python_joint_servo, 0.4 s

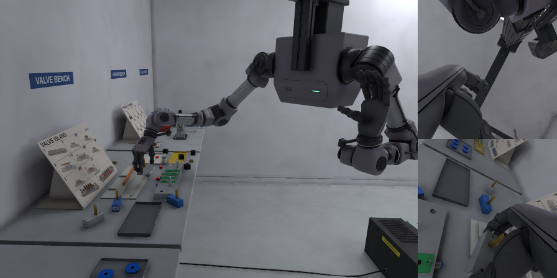R joints 8 43 86 61 -64 -31, 501 -492 98, -1 1 -100, 91 42 0, 64, tips 15 8 124, 24 87 125, 5 87 125, -12 42 56, -28 39 51. L joints -40 12 137 7 69 5, 244 277 483, 76 -18 62, 61 -13 -78, 96, tips 15 12 123, 26 -105 124, 5 -106 125, -16 -106 122, -40 -102 103. Torso joints 578. Base. Camera 1039 684 545, -59 -77 -24, -80 60 1
right.servo_j([0.146, 0.747, 1.505, 1.065, -1.109, -0.541])
right.gripper.move(0.064)
right.move_thumb(0.015, 0.008, 0.124)
right.move_index(0.024, 0.087, 0.125)
right.move_middle(0.005, 0.087, 0.125)
right.move_ring(-0.012, 0.042, 0.056)
right.move_little(-0.028, 0.039, 0.051)
left.servo_j([-0.700, 0.201, 2.398, 0.129, 1.201, 0.079])
left.gripper.move(0.096)
left.move_thumb(0.015, 0.012, 0.123)
left.move_index(0.026, -0.105, 0.124)
left.move_middle(0.005, -0.106, 0.125)
left.move_ring(-0.016, -0.106, 0.122)
left.move_little(-0.040, -0.102, 0.103)
torso.move(0.578)
base.move(0.000, 0.000, 0.000)

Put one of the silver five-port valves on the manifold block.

right.servo_j([-0.021, 0.748, 1.694, 0.797, -1.001, -0.070])
right.gripper.move(0.050)
right.move_thumb(0.018, 0.036, 0.120)
right.move_index(0.023, 0.074, 0.124)
right.move_middle(0.005, 0.074, 0.123)
right.move_little(-0.027, 0.039, 0.051)
left.servo_j([-0.698, 0.196, 2.398, 0.127, 1.200, 0.082])
